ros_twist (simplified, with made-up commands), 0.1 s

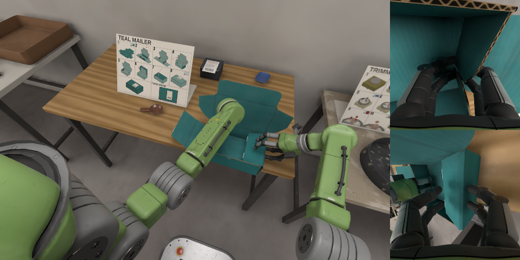R 549 -116 867, 15 63 -76, -1 -77 -64, 48, tips 18 -32 146, 18 32 147, -18 32 146, -18 -32 146. L 558 105 796, 7 26 -96, 2 96 26, 0, tips 18 9 147, 18 -4 144, -18 -3 144, -18 10 147. Base. Camera 101 22 1500, 57 19 -80, 31 -95 0

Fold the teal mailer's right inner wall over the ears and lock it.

right_twist: {linear: {x: 0.000, y: -0.015, z: 0.006}, angular: {x: 0.54, y: 0.03, z: 0.01}}
right_gripper: {position: 0.038}
right_thumb: {thumb_x: 0.000, thumb_y: 0.018, thumb_z: -0.005}
right_index: {index_x: 0.000, index_y: -0.033, index_z: -0.010}
right_middle: {middle_x: 0.000, middle_y: -0.048, middle_z: -0.009}
right_ring: {ring_x: 0.000, ring_y: 0.036, ring_z: -0.005}
left_twist: {linear: {x: 0.000, y: 0.000, z: 0.000}, angular: {x: 0.00, y: 0.00, z: 0.00}}
left_gripper: {position: 0.000}
left_thumb: {thumb_x: 0.000, thumb_y: 0.000, thumb_z: 0.000}
left_index: {index_x: 0.000, index_y: 0.000, index_z: 0.000}
left_middle: {middle_x: 0.000, middle_y: 0.000, middle_z: 0.000}
left_ring: {ring_x: 0.000, ring_y: 0.000, ring_z: 0.000}
cmd_vel: {linear: {x: 0.000, y: 0.000}, angular: {z: 0.00}}
